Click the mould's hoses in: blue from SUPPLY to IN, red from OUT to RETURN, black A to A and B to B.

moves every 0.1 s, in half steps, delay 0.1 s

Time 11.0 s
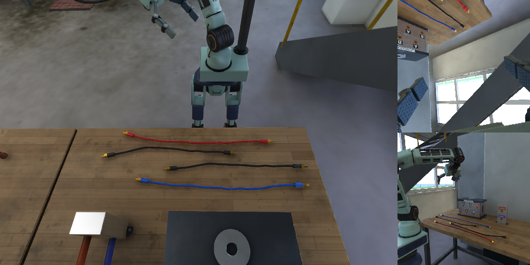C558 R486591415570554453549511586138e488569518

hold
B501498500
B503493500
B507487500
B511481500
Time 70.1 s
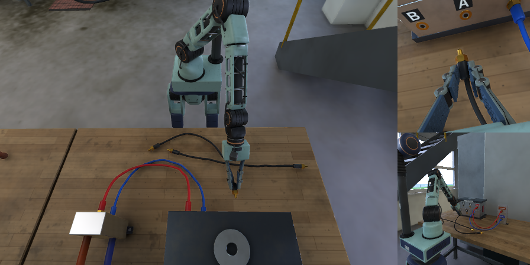C558 R530693307502579438400500497019e523577414

R486502452
R495500468
R499500483
R500498493
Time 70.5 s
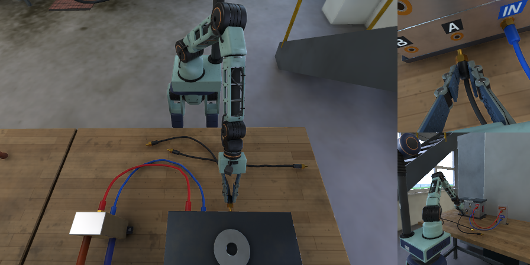C558 R526693296500578438400500501019e521582406

hold
hold
hold
hold
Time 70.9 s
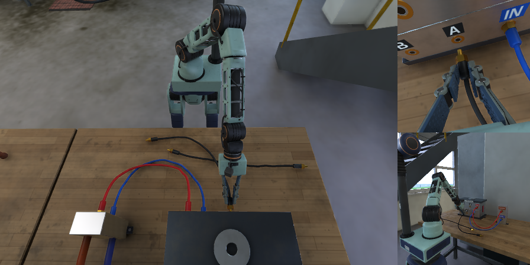C558 R526693295500578438400500501019e520582406

R499498497502502501500
R498498492504502501500
R498498484504502501500
R498498482503502499500
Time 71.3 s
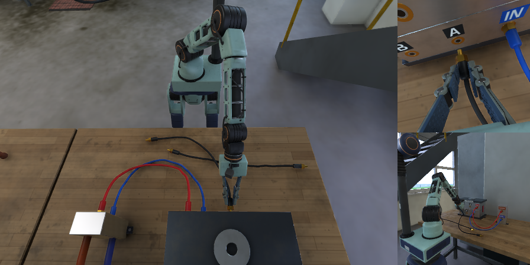C558 R525693293499580439400500502019e521583405

R499498480
R499498480
R500500478
R501500477498500499500
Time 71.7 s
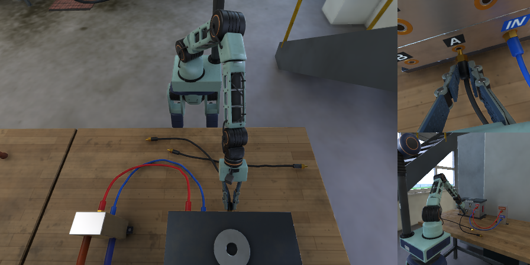C558 R525692289499580440400500503019e520586402

R500498474496500499500
R499496468494500501500
R500494464493498500500
R499492461
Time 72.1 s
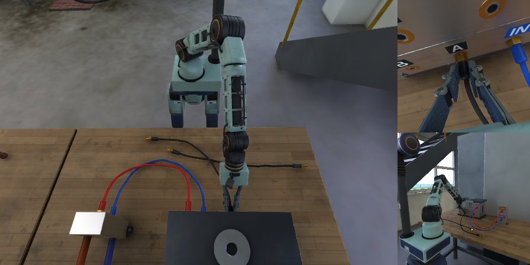C558 R525692286499580440400500502019e519588400

R500492460491502499500
R502492468490506501500
R501494477493504500500
R499496487497500498500
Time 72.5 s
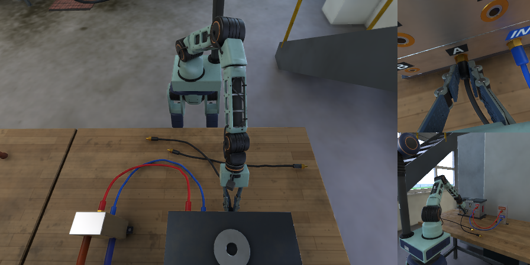C558 R525693285498580440400499503019e520589399

R499498497
R499500504498500499500
R498500506
R498500506503500499500
